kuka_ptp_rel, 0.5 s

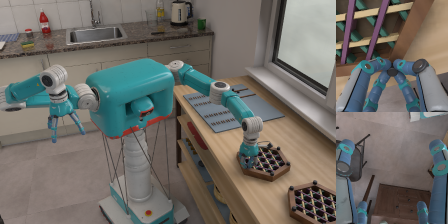R joints 169 108 -128 110 120 -115 -1, 304 -446 344, 0 0 -100, 83 56 0, 126, tips 0 -73 123, 72 0 123, 0 72 123, -72 0 123. L joints 89 26 -71 31 -93 87 28, 652 208 51, 1 -1 -100, 100 8 1, 10, tips 0 12 123, 11 0 123, 0 -12 123, -12 0 123. Torso joints 315. Base. Camera 1308 -701 974, -70 51 -51, 60 80 -3

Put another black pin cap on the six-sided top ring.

R: PTP_REL {A1 0.02, A2 -0.03, A3 0.02, A4 0.03, A5 0.04, A6 0.00, A7 0.07}
L: PTP_REL {A1 -0.30, A2 -0.04, A3 -0.05, A4 0.04, A5 -0.06, A6 -0.31, A7 -0.01}
L: GRIP(0.0)
L: SET_index({index_x -0.4, index_y 0.0, index_z 0.9})
